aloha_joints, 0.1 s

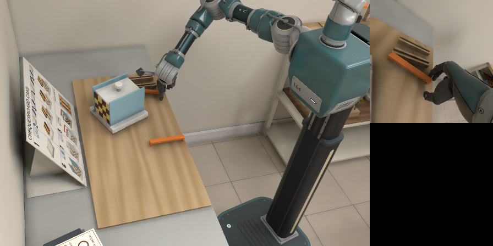R joints 64 80 -103 100 56 -85 152, 328 -513 31, 0 -1 -100, -50 -87 1, 38, tips 15 20 125, 24 73 125, 6 73 125, -10 41 66, -21 39 59. Torso joints 762. Base. Camera 975 659 1128, -41 -61 -68, -87 48 10
[1.110, 1.395, -1.792, 1.737, 0.975, -1.491, 2.659, 0.40, 0.015, 0.020, 0.125, 0.024, 0.073, 0.125, 0.006, 0.073, 0.125, -0.010, 0.041, 0.066, -0.021, 0.039, 0.059, 0.762, 0.000, 0.000, 0.000]

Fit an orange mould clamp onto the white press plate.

[1.110, 1.383, -1.786, 1.727, 0.994, -1.502, 2.677, 0.40, 0.015, 0.020, 0.125, 0.024, 0.073, 0.125, 0.006, 0.074, 0.125, -0.010, 0.041, 0.065, -0.021, 0.039, 0.059, 0.762, 0.000, 0.000, 0.000]
